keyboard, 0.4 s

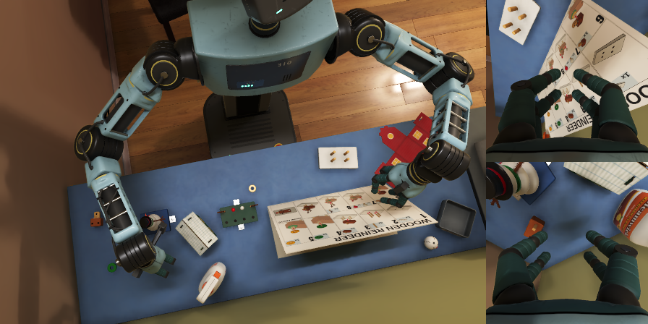R -244 979 -99, -6 98 -17, 91 -2 -42, 54, tips 18 -35 131, 19 35 131, -19 35 131, -19 -35 131. L 383 901 87, -19 96 -20, 66 -3 -75, 17, tips 18 17 131, 19 -16 131, -19 -17 131, -19 16 131. Base. Camera 1869, 0 98 18, 100 0 0

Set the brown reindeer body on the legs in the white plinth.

R> a45 f24 s10 k1 e15 j2 L> x1
